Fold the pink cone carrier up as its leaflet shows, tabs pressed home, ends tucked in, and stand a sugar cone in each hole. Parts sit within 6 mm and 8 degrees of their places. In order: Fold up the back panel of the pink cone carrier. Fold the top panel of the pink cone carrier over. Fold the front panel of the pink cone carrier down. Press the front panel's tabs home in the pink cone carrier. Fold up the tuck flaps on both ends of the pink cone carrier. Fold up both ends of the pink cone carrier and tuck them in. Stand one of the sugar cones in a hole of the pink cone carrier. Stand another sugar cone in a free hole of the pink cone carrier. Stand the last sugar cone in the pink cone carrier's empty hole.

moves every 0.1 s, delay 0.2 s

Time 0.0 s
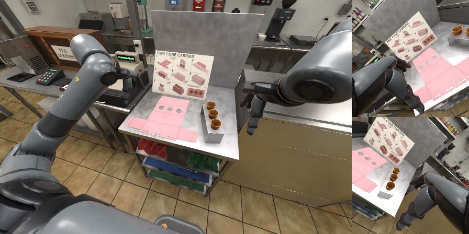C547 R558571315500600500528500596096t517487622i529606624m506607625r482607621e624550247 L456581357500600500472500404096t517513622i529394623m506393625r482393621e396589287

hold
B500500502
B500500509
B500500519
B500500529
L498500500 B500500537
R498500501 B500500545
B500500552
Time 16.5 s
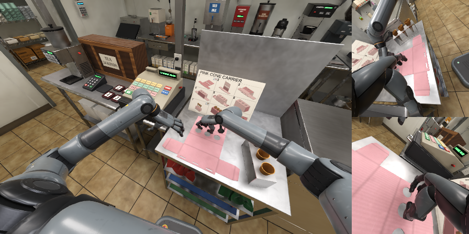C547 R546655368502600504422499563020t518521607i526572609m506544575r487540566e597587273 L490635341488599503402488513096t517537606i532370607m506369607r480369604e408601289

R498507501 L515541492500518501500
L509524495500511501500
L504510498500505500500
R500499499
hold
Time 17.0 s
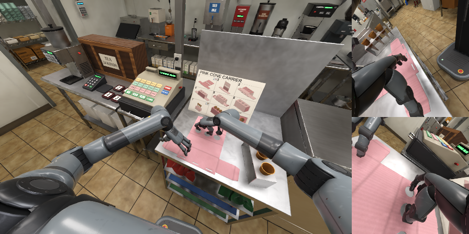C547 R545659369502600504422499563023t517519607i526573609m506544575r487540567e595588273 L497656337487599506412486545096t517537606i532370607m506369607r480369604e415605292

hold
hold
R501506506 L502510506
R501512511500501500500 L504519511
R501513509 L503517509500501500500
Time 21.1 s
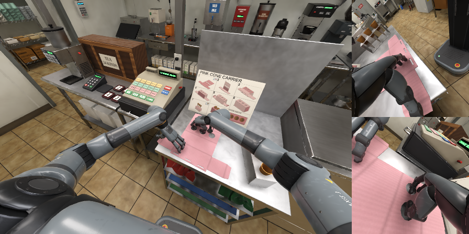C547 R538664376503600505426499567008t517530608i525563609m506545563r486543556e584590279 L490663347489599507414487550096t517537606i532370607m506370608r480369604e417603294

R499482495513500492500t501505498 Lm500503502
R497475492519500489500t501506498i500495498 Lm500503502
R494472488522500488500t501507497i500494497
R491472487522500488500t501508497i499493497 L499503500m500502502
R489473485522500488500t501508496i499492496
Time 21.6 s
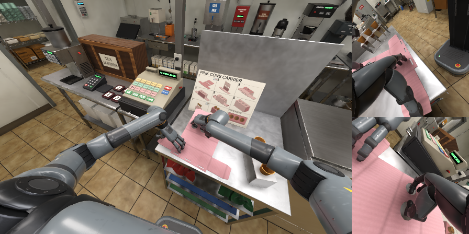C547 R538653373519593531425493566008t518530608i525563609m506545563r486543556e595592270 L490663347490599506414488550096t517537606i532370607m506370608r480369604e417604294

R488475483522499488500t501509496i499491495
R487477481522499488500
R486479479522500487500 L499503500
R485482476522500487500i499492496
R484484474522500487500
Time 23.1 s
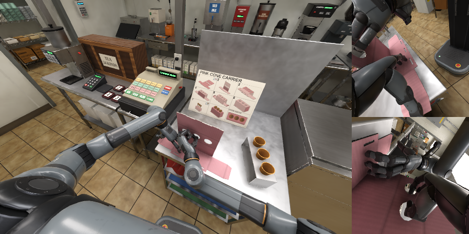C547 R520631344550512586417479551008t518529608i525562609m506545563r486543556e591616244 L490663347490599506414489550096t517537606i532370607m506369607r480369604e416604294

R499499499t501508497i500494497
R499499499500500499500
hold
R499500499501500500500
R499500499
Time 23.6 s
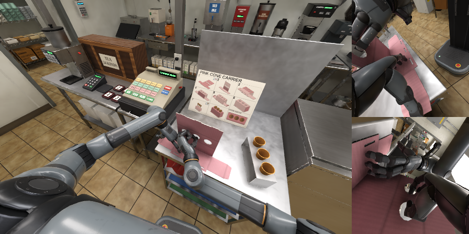C547 R520631343550511586416480551008t518529608i525562609m506545563r486543556e591616244 L490663347490599506414489550096t517537606i532370607m506369607r480369604e417604294

R499500499
R499500499 Lm500504503
hold
R499499499
R499499498501500500500
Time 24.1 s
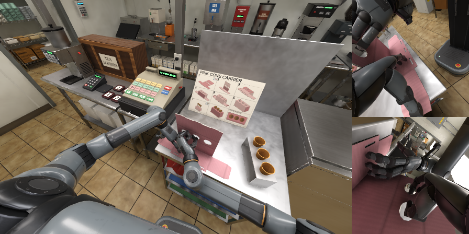C547 R520631343550510586416479551008t518529608i525562609m506545563r486543556e590616243 L490663347490599506414488550096t517537606i532370607m506369607r480369604e417604294

hold
R501500502499500500500
R509500516491500504500
R518500530483500510500
R521503536478500513500e506490513 Lm500504503
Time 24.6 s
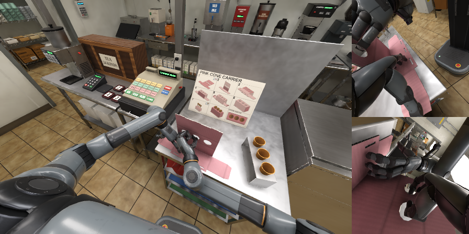C547 R522631347549519585417480552008t518529608i525562609m506545563r486543556e591616244 L490663347490599506414488550096t517537606i532370607m506369607r480369604e417604294

R521508537476500514500e508486519
R520513535475500514500e508483523
R519518532474500515500e508479526 Lm500503503
R517522529474500515500e508475528
R516523526476500514500
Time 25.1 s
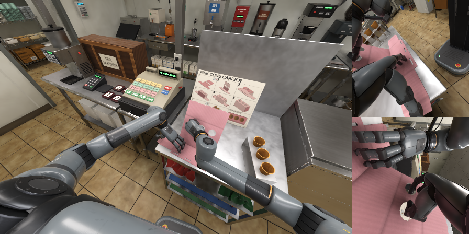C547 R533639365538566565422484561008t517530608i525563609m506545563r486543556e594608254 L490663347490599507414488550096t517537606i532370607m506369608r480369604e417604294

R511519518482500511500
R507513511488500507500t501506498i500495497 Lm500503502
R503507505t500502499i500498499
Rt500499500i500501500
Rt500498500
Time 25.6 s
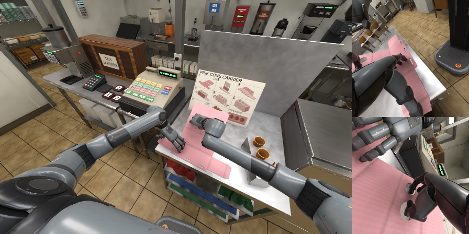C547 R536647371528584547424489564008t517530608i525563609m506545563r486543556e596598264 L490663347490599506414488549096t517537606i532370607m506369608r480369604e417604294

Rt500497500i500502500
Rt500495500i501505500m500499503r500499503
Rm500498507r500499505
Rm500498507r500499505
R500498500499501501500t500498500i500502500m500500507r500499506
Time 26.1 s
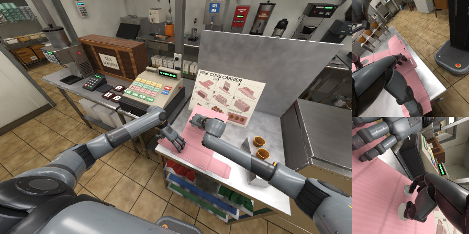C547 R536647371528584547424489564014t517525608i526567609m506544566r487542559e596599264 L490663347490599506414488549096t517537606i532370607m506369608r480369604e417604294

R500485500496504505500t500493501i501507500m500501505r500499505
R501472501493509509500t500488503i501512503r500499504 Lm500503502
R505470507492516511500t500488506i501512506m500500502
R509473514493521513500
R511476519493523514500
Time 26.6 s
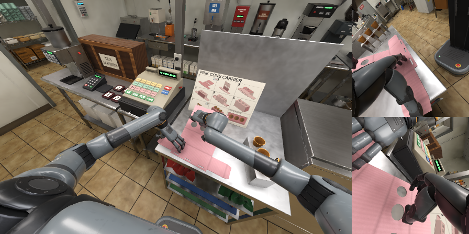C547 R537638372523590537435486575031t517514611i527579612m506544574r487540566e596596266 L490663347490599506414488549096t517537606i532370607m506369608r480369604e417604295

R513478522493524514500
R512480522492524513500t500499500e485492517
R511484520492523512500e484490519 Lm500503502
R509486520491524510500e480488520
R507490520490524509500
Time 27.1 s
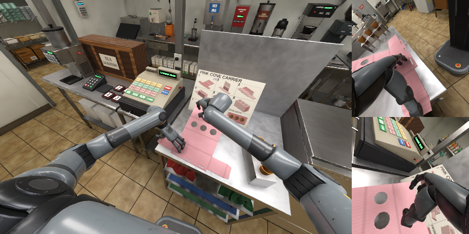C547 R543627382510598515477487597036t517510614i527582615m506544575r487540566e589593274 L490663347490599506414488549096t517537606i532370607m506369607r480369604e417604294

R505492519490522507500
R504494516491519506500
R503495511494513504500 Lm500503502
R502497506497508502500
hold
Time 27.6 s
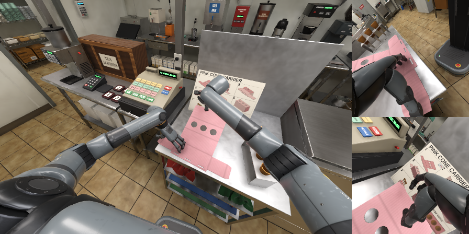C547 R545623390498600496515504599037t517510614i527582615m506544575r487540566e577585284 L490663347490599506414488549096t517537606i532370607m506368607r480369604e417604294

hold
hold
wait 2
R501501501
hold
hold
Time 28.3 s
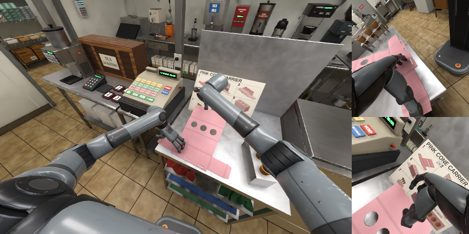C547 R545623391498600495518505598037t517510614i527582615m506544575r487540566e575585285 L490663347490599506414488549096t517537606i532370607m506369607r480369604e417604294

hold
R508505500499500501500
R517511500
R521514500498500501500 Lm500504502
R520514500498500501500
R518514500498500501500
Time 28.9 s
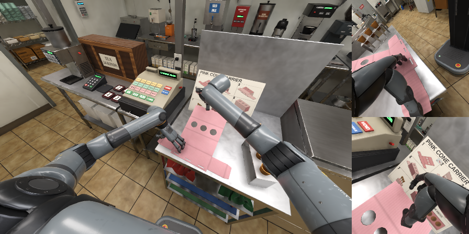C547 R551626391496600494518507598037t517510614i527582615m506544575r487540566e577586284 L490663347490599506414488549096t517537606i532370607m506369607r480369604e417604294

R516515500498500501500
R513517500 Lm500503503
R509518499499500501500
R504519498
R499517496500500500500
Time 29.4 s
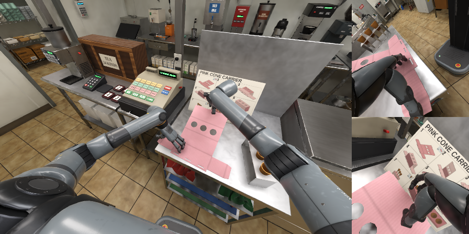C547 R559635390495599491517510598037t517510614i527582615m506544575r487540566e578587283 L490663347490599507414488549096t517537606i532370607m506369607r480369604e417604294

R495514491
R492506487t500498504i500503504
R490486483t500494509i501507510e515505491
R489465480498500501500t500487509i501513509
R487457476497500502500t500485505i501516504
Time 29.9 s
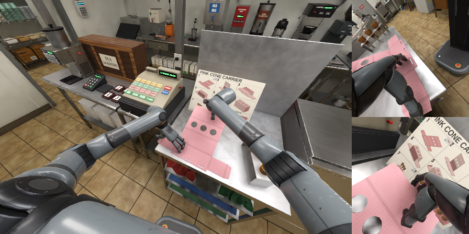C547 R556638385495599491517510598042t517507618i527588620m506544575r487540566e582592278 L490663347490599506414488550096t517537606i532370607m506369607r480369604e417604294

R485459474497500502500t500485500i501515498
R483462471496500501500i501509497
R482463469496500501500i500503499
R481466466497500501500t500498499i500499501
R481471463498500501500
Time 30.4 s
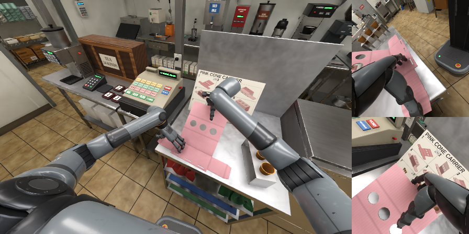C547 R548616370492599487517514597071t517488622i529608622m506544575r487540566e588592275 L490663347490599506414488549096t517537606i532370607m506369607r480369604e417604294

R479476461498499501500e506504494
R476479460499497501500i500497501
R472484460499495501500
R469488461499494501500
R467494462499491501500i500501500
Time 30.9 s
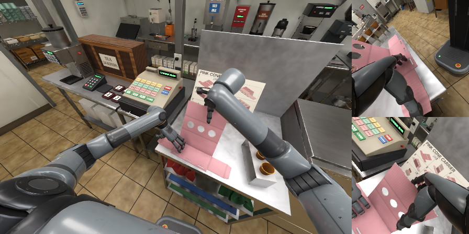C547 R535603348491599486513515598070t517487622i529605624m506544575r487540566e590595272 L490663347490599506414488549096t517537606i532370607m506369607r480369604e417604294

R466499462500488501500e502503496
R466504463499485501500e508497497
R469509464499482501500e505501496
R475515468498479500500e503506493
R480520472498476499500
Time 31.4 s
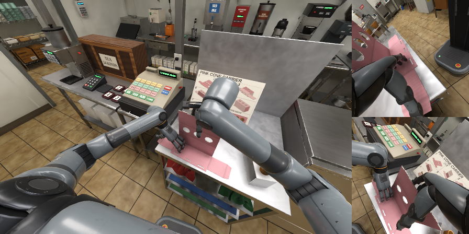C547 R519603330493599485493515599071t517487622i529606624m506544575r487540566e591597269 L490663347490599506414488549096t517537606i532370607m506369607r480369604e417604294

R488523478499474498500
R494525484500475498500
R498525490500475498500
R500524495500475498500
R502523499502476500500i500499500e505507487
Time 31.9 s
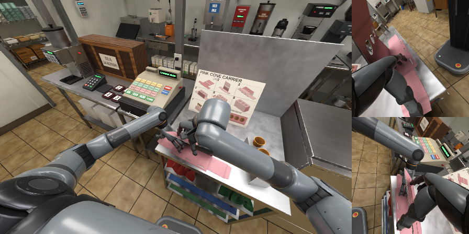C547 R512614317504599484451516586071t517487622i529606624m506544575r487540566e596599264 L490663347490599506414488549096t517537606i532370607m506369607r480369604e417604294

R503523501504476502500e506508485
R503522503505476503500e509504485
R504521505506479505500
R504518508508495509500 Lm500505503
R504515511508513511500
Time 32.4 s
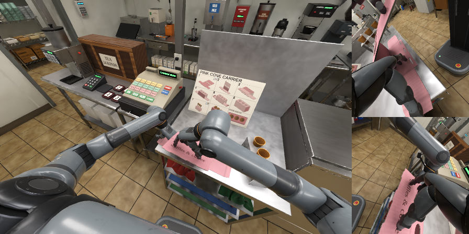C547 R513627318507600495416508554071t517487621i529605623m506544575r487540566e600602256 L490664347490599506414489549096t517537606i532370607m506368607r480369604e417604294

R504511512505524507500
R504507511503527503500 Lm500506504
R503505510502528501500
R503503510501528500500
R504502509501529500500t501501501 Lm500507505
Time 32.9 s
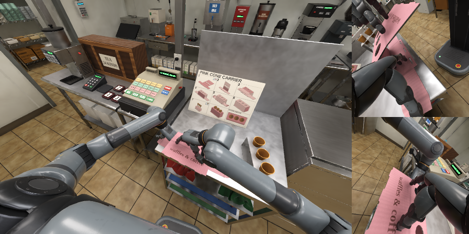C547 R515633323496600503438495578072t516486621i529605623m506544575r487540566e596611246 L490664347490599506414489549096t517537606i532370607m506367606r480369604e417604294

R505501507501529499500
R506501505501528499500t502502501 Lm500508505
R506501505500528499500
R505501504500526498500t502502500 Lm500509505
R505500503500522498500
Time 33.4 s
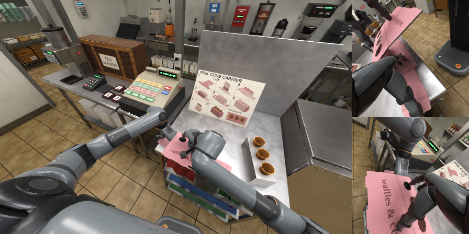C547 R518634327499600505489495599072t517486622i529605623m506544575r487540566e585618245 L490664347490599506414489549096t517537606i532370607m506367606r480369604e417604294

R504500502501516499500t501502500 Lm500510506
R502500502501510499500
Rt501503501 Lm500511506
R500500501500502500500t501503501
R500500500t501504501
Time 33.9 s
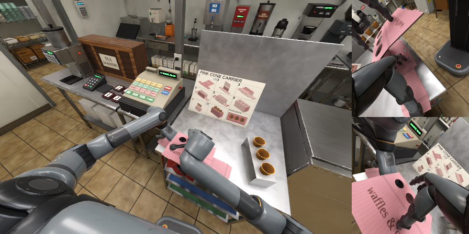C547 R520634328503600504513495599070t517488621i529605623m506544575r487540566e579620247 L490664347491599505414489549096t517537606i532370607m506367606r480369604e417604294

Lm500512506
hold
Rt499497500 Lm500512507
Rm500500504r500500501
Ri500501500m500504520r500498513
Rm500525542r500511539
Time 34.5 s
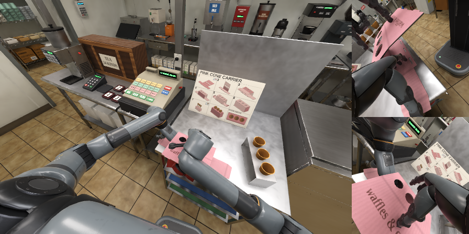C547 R520634328502600504514496599069t517488622i529605623m506544576r487540566e579620247 L490664347491599505414489549096t517537606i532370607m506368607r480369604e417604294

Rm500549543r497547552 Lm500512506
Rm500557526r495564538
Rr496547515
Rm500519500r498525500
Rt500499500r499511498
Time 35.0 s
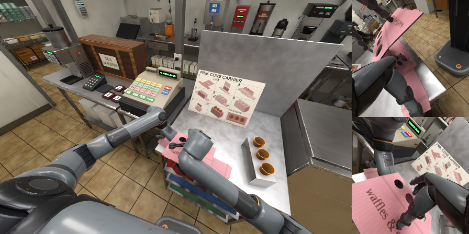C547 R520634328502600504514496599096t517488622i529606623m506601625r483596623e579620247 L490664347491599505414490549096t517537606i532370607m506368607r480369604e417604294

R501501500499500501500t500498499
R503505502492501504500 L499502500501501503500
R505508503486502508500 L499503500501501501500
R505510502488502507500 L499504500500501501500
R503511501 L498504500500500501500
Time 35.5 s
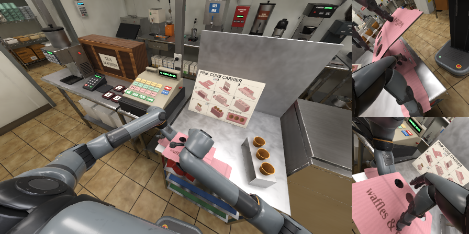C547 R520635329498600496515504599096t517486621i529606623m506607625r482607621e577620248 L490664347492600505414490550096t517537606i532370607m506370608r480369604e417604294

R501511499506501496500 L498504500
R499513496514501491500t499502501 Lm500508504
R499515496517500490500e514501487
R499514497518500490500e514500489 Lm500508504
R500514497518500489500t500502500m500499500 Lm500508505
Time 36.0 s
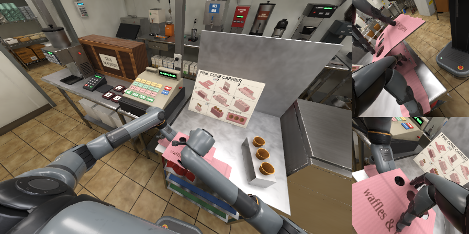C547 R521640329503600506517493598096t516486621i529607623m506608624r482607621e580621244 L490664347494600504413493550096t517537606i532370607m506370608r480369604e417604294

R499514497518500489500m500499500
R499513498519500489500t501502500
R500513499519500490500t501502501i500498501
R501511500517499491500 L500502500
R501510501514499492500t501502501i500497501
